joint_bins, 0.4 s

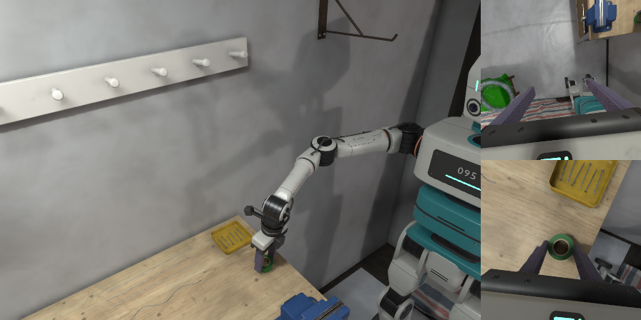R joints 90 27 -102 50 -93 83 -81, 628 -313 928, 4 -18 -98, -97 -25 0, 61. L joints 162 19 -141 59 -29 115 -158, 406 241 1391, 0 0 -100, 0 -100 0, 128. Torso joints 404. Camera 1067 303 1777, -45 -74 -51, -83 55 -6

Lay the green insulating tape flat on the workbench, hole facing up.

125 127 128 126 127 125 127 101 127 127 128 127 128 128 128 255 128
